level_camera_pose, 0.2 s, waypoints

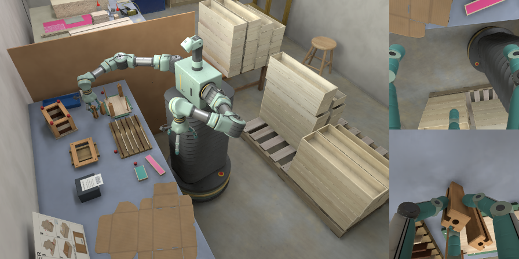R -706 1358 1524, 0 100 0, 33 0 94, 25, tips 0 -17 147, 20 11 147, -19 11 147. L -71 1125 1020, 0 100 0, -76 0 65, 142, tips 0 82 147, 71 -41 147, -71 -41 147. Base. Camera 1444, 0 72 70, 100 0 0
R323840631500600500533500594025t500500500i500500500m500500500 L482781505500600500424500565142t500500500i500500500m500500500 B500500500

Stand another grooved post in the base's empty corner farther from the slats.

R323828631500600500525500597011t500507497i488494494m512494494
